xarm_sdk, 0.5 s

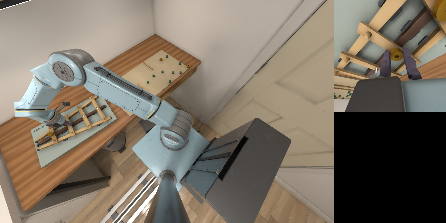R 544 379 936, 0 0 -100, 74 67 0, 25. Base. Camera -17 140 1546, 30 -32 -90, -72 -69 0
arm.set_servo_cartesian([544.1, 379.4, 935.7, -180.0, 0.0, 132.0])
arm.set_gripper_position(298)
base.move(0.0, 0.0, 0.0)

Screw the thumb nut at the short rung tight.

arm.set_servo_cartesian([542.0, 392.1, 935.6, -180.0, 0.0, 70.6])
arm.set_gripper_position(0)
base.move(0.0, 0.1, 0.0)
